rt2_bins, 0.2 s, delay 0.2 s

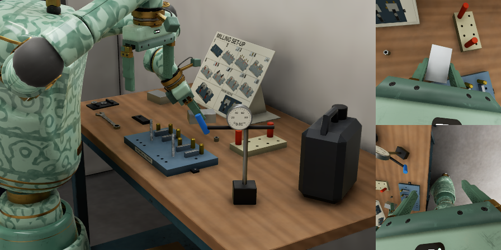R 397 -334 333, -1 0 -100, -61 -79 0, 110. L 497 139 83, 56 10 -82, 17 -99 0, 48. Base. Camera 525 -1628 716, -3 93 -35, 100 3 -1

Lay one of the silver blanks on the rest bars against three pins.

0 128 128 128 128 128 128 0 125 114 136 128 129 99 168 128 128 128
